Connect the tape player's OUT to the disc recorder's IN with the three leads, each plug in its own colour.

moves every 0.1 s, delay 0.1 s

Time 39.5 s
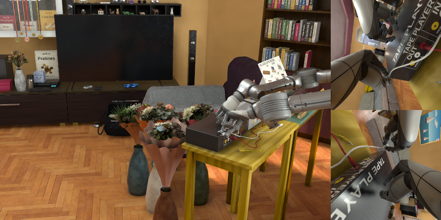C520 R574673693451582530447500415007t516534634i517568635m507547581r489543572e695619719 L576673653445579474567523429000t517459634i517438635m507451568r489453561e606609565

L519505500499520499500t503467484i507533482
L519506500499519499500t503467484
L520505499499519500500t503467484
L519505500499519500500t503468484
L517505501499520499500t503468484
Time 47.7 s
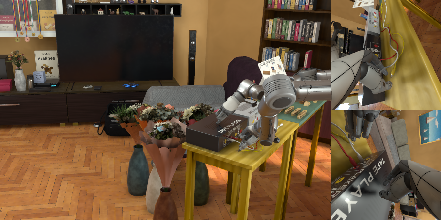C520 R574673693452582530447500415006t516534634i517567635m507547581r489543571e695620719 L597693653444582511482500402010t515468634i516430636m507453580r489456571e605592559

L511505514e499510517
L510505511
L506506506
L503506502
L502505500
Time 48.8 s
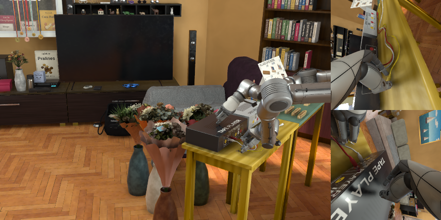C520 R574673693452582530447500415006t516534634i517567635m507547581r489543571e695620719 L600697659444582511482501402007t516466634i516432636m507453580r489456571e605598565

Lt501497500i501507499
Lt501497501i501506500
Lt501497500i501505500
Lt500499499i500503499
Lt501492498i502509497m500500498r500500499
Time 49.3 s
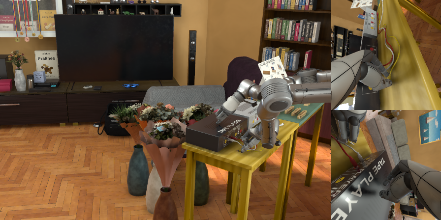C520 R574673693452582530447500415006t516534634i517567635m507547581r489543571e695620719 L601697659444582511482501402001t516463635i517438636m507453580r489456571e605598565

Lt501488497i502513496m500500496r500500497
Lt501488497
Lt501489497m500500496r500500497
Lt501489497m500500497r500500497
Lt501489497i502512496m500500497r500500497
Lt501489497m500500497r500500497
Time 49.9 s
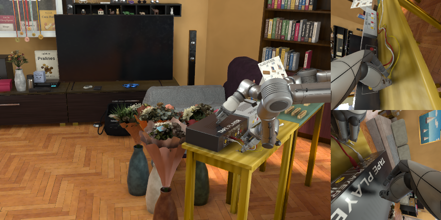C520 R574673693452582530447500415006t516534634i517567635m507547581r489543571e695620719 L601697659444582511482501402000t517462634i517439636m507453575r489456567e605597565

hold
Lt501489497m500500497r500499497
hold
Lt501489497m500500497r500499497
L501498499
L501490499500498501500t501490497m500499498r500499498
L501480499501495501500t501491497i502509497r500498499
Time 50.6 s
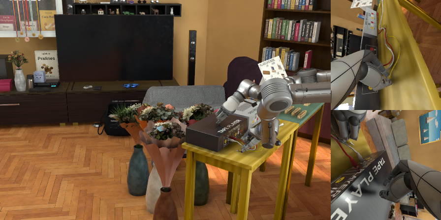C520 R574673693452582530447500415006t516534634i517567635m507547581r489543571e695620719 L601697658444582511482500402000t516462635i517440636m507453570r489455561e605597565

L500474499502490501500t501494498i501506498m500499501r500499501
L497475500503486501500m500500502r500500503
Re497500497 L493481500503483502500m500501503r500501503e500491511
L491487500503482502500m500501503r500501503e500497513
L490489501503483502500t501492498i501507498e500499513
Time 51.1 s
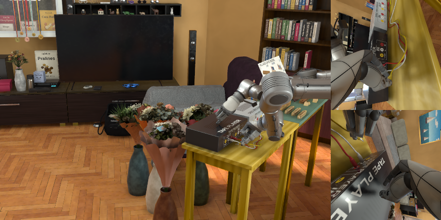C520 R574673693452582530447500415006t516534634i517567635m507547581r489543571e695620719 L598686657441581503502504400000t516463635i517440636m507452571r489454563e605591566

L490489500503483502500i501508498
L490489500503482502500t501491498m500499499r500500499
L491490500504482502500t501491498i502509497m500499498
L490489501504483503500r500499498
L489489501503483503500t500495498i501505498m500500498e500501515
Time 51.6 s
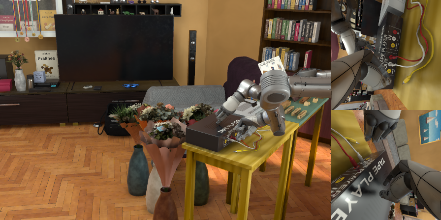C520 R574673693452582530447500415006t516534634i517567635m507547581r489543571e695620719 L592681657441580488534511406000t517458634i518445635m507452572r489455564e605591571

L487488501503482502500t500495498e501500516
L485488500503482502500t500495498r500500499e500500513
L482488499504483502500t500495499e501500511
L479488499504483502500t500495499
L473486499503482502500t500501501i500499501m499501511r500503509
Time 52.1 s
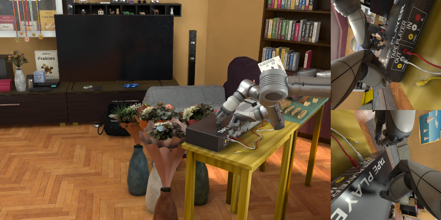C520 R574674693452582530447500415006t516534634i517567635m507547581r489543571e695620719 L584676656445579475561518423000t517457633i518445635m507452570r489454562e605591577

L472488499503483502500t500498501i499500501
L477497501502488502500t501497500i500501500
L484506503501494502500t500498499i500503499
L492509503t501493498i502508498m500500498r500499499
L498506501t500495498i501506498m501500496r500499497
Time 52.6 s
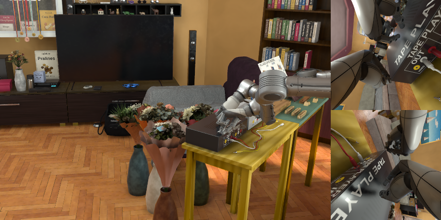C520 R574673693452582530447500415006t516534634i517567635m507547581r489543571e695620719 L571673656450580465578523441000t517457635i518444636m506453581r489457571e606593581

L501502500500500500500r500500497
Lm500500497r500500497
Lt501493498i501507498m500500497r500500497
L502498499m500500497
L508495495t500497499i500502499m500500499r500500499
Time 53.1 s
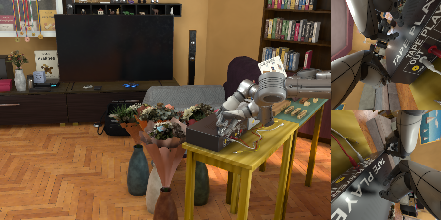C520 R574673693452582530447500415006t516534634i517567635m507547581r489543571e695620719 L570675656450580465578523442000t517457634i518445636m507453576r489456567e606595582

L515492491500501500500t499506500i499493500m500500504r500500503
L522493490498505499500t498511500i498485501m500500506r500500506
L524496492496510498500i498483501
L522500497496513497500i499490500r500500503e499491492
L519504501495515496500
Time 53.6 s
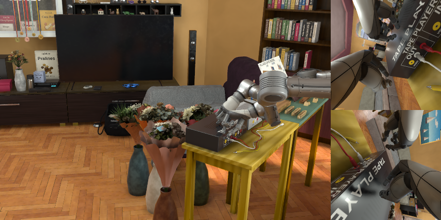C520 R574673693452582530447500415006t516534634i517567635m507547581r489543571e695620719 L578673653449579467573521435006t516466634i517433636m507453579r489456571e605592577

L519506503495515496500
L518508504495515496500
L519512503495516496500
L519515503495516496500
L520518503496515496500e500506499
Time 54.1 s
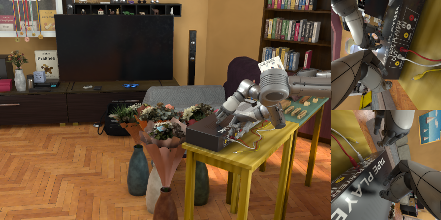C520 R574673693452582530447500415006t516534634i517567635m507547581r489543571e695620719 L588677654446580475553509416010t515468634i516431636m507453580r489456571e605590574

L520521503496515496500e500507501
L516518503496512497500e499508502
L511512502498508498500e499506502
L507507500499504499500
L503501500
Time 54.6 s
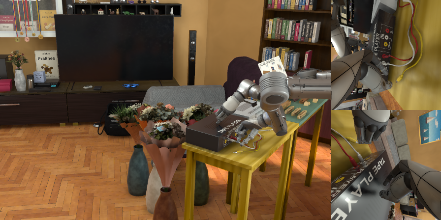C520 R574674693452582530447500415006t516534634i517567635m507547581r489543571e695620719 L596687656445581482532500405010t515468634i517431636m507453580r489456571e605593574

hold
hold
hold
L501506500
L501514500500499500500
L500518500
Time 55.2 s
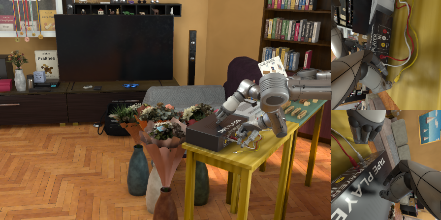C520 R574673693452582530447500415006t516534634i517567635m507547581r489543571e695620719 L597690656445582482531500405010t515468634i517431636m507453580r489456571e605594574

L501517500500499500500
L501514500e501511505
L501510500e501507506
hold
L502501500
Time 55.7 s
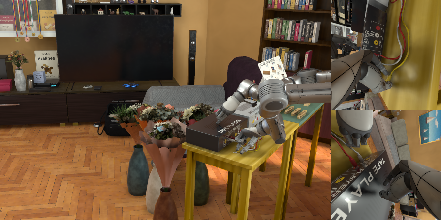C520 R574673693452582530447500415006t516534634i517567635m507547581r489543571e695620719 L596697656446582481532500405010t515468634i516431636m507453580r489456571e605601576

hold
Lt501496500i501505500
Lt501494500i501506500
Li501507500
Lt501495500i501508499
Lt501496500i501508499
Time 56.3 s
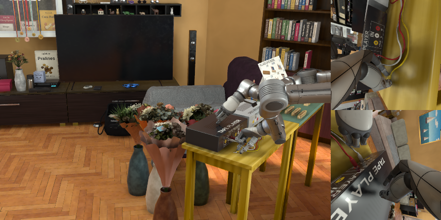C520 R574673693452582530447500415006t516534634i517567635m507547581r489543571e695620719 L596697656445582482532500405003t516463634i517434636m507453580r489456571e605601576

L501500499t501496500i501508499
Lt500497499i501505499
Lt501492498i502510497m500500498r500500498
Lt501488496i502514495m500500496r500500497
Lt501488496r500500497
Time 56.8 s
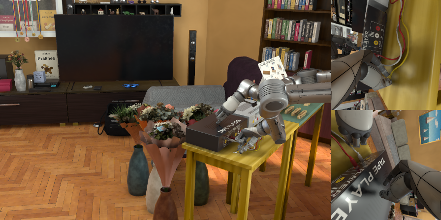C520 R574673693452582530447500415006t516534634i517567635m507547581r489543571e695620719 L596697656445582482532500405000t517461635i517438636m507453579r489456570e605601576

Lt501488497m500500497r500500497
Lt501489497m500500497r500500497
Lt501489497m500500497r500500497
hold
Lt501489497m500500497r500499497
Lt501489497m500500497
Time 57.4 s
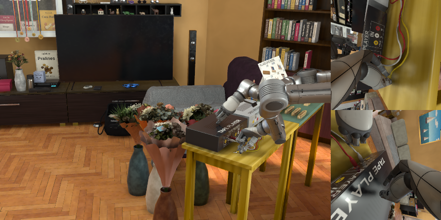C520 R574673693452582530447500415006t516534634i517567635m507547581r489543571e695620719 L596697656445582482532500405000t517460635i517439636m507453573r489456565e605601576

Lt501489497m500500497r500499497
Lt501489496m500500497r500499497
hold
L501502499
L501504499t501490497i502512496m500499498r500499499
L501505499t501490497
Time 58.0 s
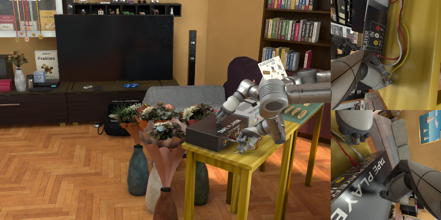C520 R574673693452582530447500415006t516534634i517567635m507547581r489543571e695620719 L596697656445582482532500405000t517460634i517439636m507452569r489455561e605601576

Lt501490498i502511497m500499499
L502499499t501491498
L502488498500499499500t501491497m500500501r500500501
L499476498501495501500t501490497
L496468499503491503500t501492498i501509498m500501502r500500502e499485502
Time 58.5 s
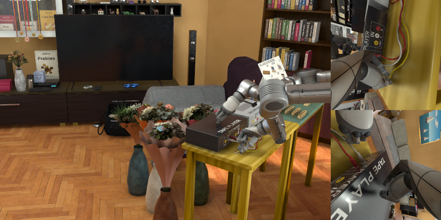C520 R574674693452582530447500415006t516534634i517567635m507547581r489543571e695620719 L597696656446582481533500406000t517461635i517439636m507451568r489454560e605600575

L492470500504487503500t501493498i501508497m500501503r500501502e500486505
L488476500504485504500t501492498i501509497r500501503
L484480501505484504500t501493498i501508497m500500502
L483483501505484504500t501492498
L481482501505484504500t501493498i501507498m500500501
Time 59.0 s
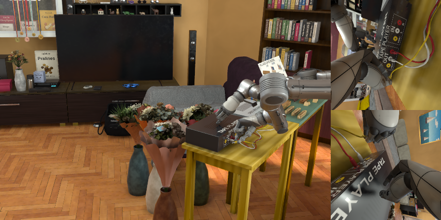C520 R574674693452582530447500415006t516534634i517567635m507547581r489543571e695620719 L590681655447581474556511418000t517461635i517439636m507452571r489455564e605595577

L479481501505484505500t501492498i501508498e500497511
L474480501505484505500i501507498m500500501
L469480501504485504500r500501501
L471488502503489503500t501493498m500500501
L479501503502494502500t501493498
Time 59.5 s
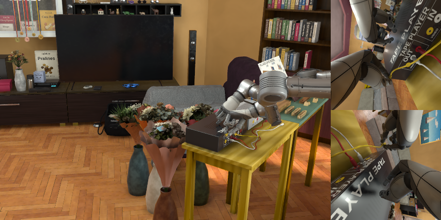C520 R574673693452582530447500415006t516534634i517567635m507547581r489543571e695620719 L577673655450580467575521437000t517461635i517439637m507452572r489455564e605593579

L489509503
L496509502
L500507501500500501500
L502509500e501507507
L501510500e501505506
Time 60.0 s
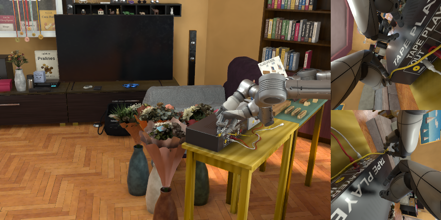C520 R574673693452582530447500415006t516534634i517567635m507547581r489543571e695620719 L571675656450580466578523442000t517461635i517439637m507452573r489456565e606596581

Lt501492498i502510497
Lt501491497
Lt501490497i502511497m500500499r500499499
Lt501489497m500500498r500499498
Lt502481494i503519493r500499499
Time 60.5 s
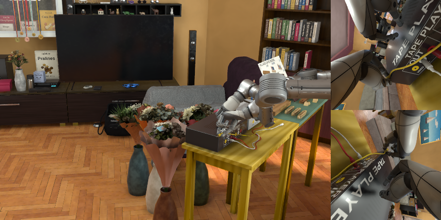C520 R574673693451582530447500415006t516534634i517567635m507547581r489543571e695620719 L570675656450579466578524442000t516462635i517438637m507452573r489455565e606596582

Lt504470487i506530486r500500499
L502504499t505462482i508537480m500500498r500500499
L503498499500502499500t505463482r500499498
L507493495499506499500t505464483m500499497r500499498
L515490490499512499500t505464483i508537480r500499498
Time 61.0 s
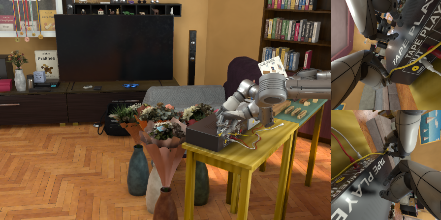C520 R574674693452582530447500415006t516534634i517567635m507547581r489543571e695620719 L571675656449579466577524441000t517460635i517439637m507452570r489454563e606596581

L520492488499516499500t503470487i506531485m500499498
L519497490498517500500t502476491i504525490r500499498
L517502493498518500500t503473489i505528487r500500499e500494482
L516505496498518499500t503469487i505531485
L516505497498518499500t504466485i504535482
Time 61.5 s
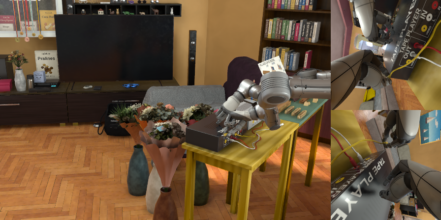C520 R574673693452582530447500415006t516534634i517567635m507547581r489543571e695620719 L578673652442579479558522422000t517460635i520439637m507451568r489453560e605591569

L516504497499518500500t505463482i506537479
L517504497499518499500t505463482
L516505497498518499500t505463482i507537480e501497484
L514505498498518499500t505463482
L512505499499518499500t505463482
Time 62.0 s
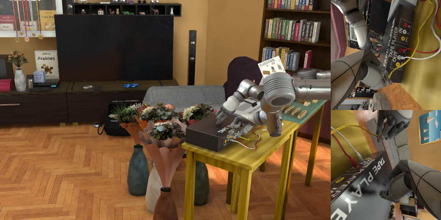C520 R574673693452582530447500415006t516534634i517567635m507547581r489543571e695620719 L586676651438579496530518406000t517461635i518439636m507451568r489453560e605590559

L510506499499518499500t505463482
L508506501499519500500t505463482
L507506502499519500500t505463482e502504489
L506506503498518499500t505463482
L504505504498518499500t505463482
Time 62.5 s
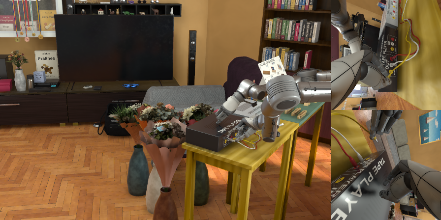C520 R574673693452582530447500415006t516534634i517567635m507547581r489543571e695620719 L591680652440579515497516401000t517460635i517439636m507451568r489453560e606591551

L503506504499518499500t505463482
L503506504499518499500t505463482
L503506504498518499500t505463482
L503506504498518500500t505463482
L503506504498518500500t505463482
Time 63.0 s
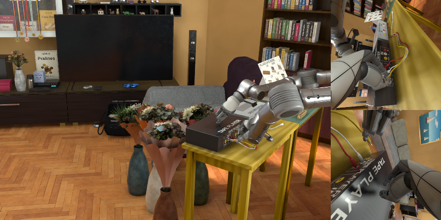C520 R574673693452582530447500415006t516534634i517567635m507547581r489543571e695620719 L593683655449580530465513407000t517460635i517439636m507451568r489453560e607598545

L499507506499517500500t505463482
L494508509499515499500t505463482
L491508509499511499500t505463482
L491507510500506500500t505463482
L493504507t505463482
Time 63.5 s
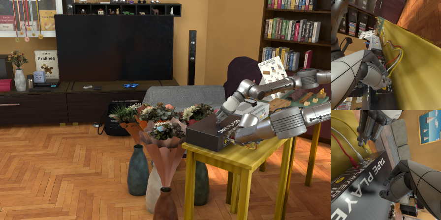C520 R574673693452582530447500415006t516534634i517567635m507547581r489543571e695620719 L590688659460582542439510421000t517460635i517439636m507451568r489453560e611618543

L497501503500501500500t505463482
Lt504470487i506530486
Lt503478492i504522491m500500499r500499499
Lt502481493i503519492
Lt502481493
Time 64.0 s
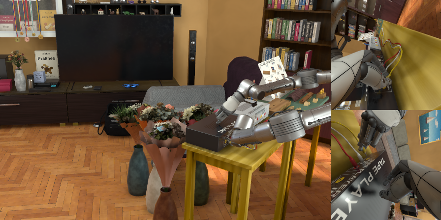C520 R574673693452582530447500415006t516534634i517567635m507547581r489543571e695620719 L589689661461582542438511422000t517461635i517439637m507451567r489453560e611620544

Lt502481493r500500501
R502500500 L501498501t502481493m500500501
R503505499 L498499503500499500500t502481494
R503510499 L496500505500498500500t502481494
R503511499 L495499505t502481494
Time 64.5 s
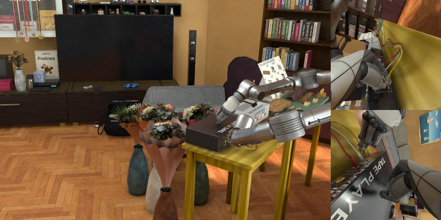C520 R574674693452582530447500415006t516534634i517567635m507547581r489543571e695621719 L588689661460582542439511422000t517460635i517438636m507451568r489453560e611620544

R503513500 L496499504t502481493r500501500
R503514500 L498500503t502481493
Lt502481493
Ri500502501 Lt502480493i504521492
Lt502477491i504524490
